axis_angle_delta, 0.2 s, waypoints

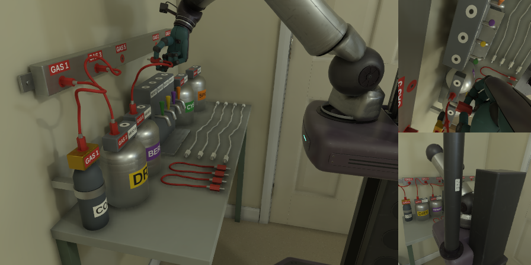R 587 -51 334, 35 88 -32, 0 -34 -94, 3, tips 17 34 106, 18 57 108, 6 45 63, -10 43 56, -22 42 51. Base. Camera 239 761 508, 23 -88 -41, -97 -26 0

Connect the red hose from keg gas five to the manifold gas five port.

position: 2.1 0.1 0.0; rotation: -0.06 0.06 1.00 0.2; gripper: 0.0; thumb: 0.3 2.1 -1.3; index: 0.5 -2.1 -1.5; middle: 0.0 0.0 0.0; ring: 0.0 0.0 0.0; little: 0.1 0.0 0.0
base: 0.0 0.0 0.0
